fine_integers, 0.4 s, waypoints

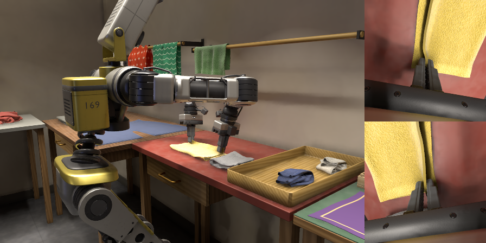R 460 -70 787, -14 17 -98, 99 5 -14, 8. L 451 142 787, -12 -17 -98, -99 -5 13, 3. Base. Camera -314 -994 1130, 52 83 -18, 84 -54 -2
46043,-6990,78710,-20279,-21021,-330,849,45063,14207,78740,21283,-20092,435,349,0,0,0

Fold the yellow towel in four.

46668,-6936,78573,-20334,-21073,-413,2570,45769,14186,78593,21309,-20135,525,2549,0,-5,-4
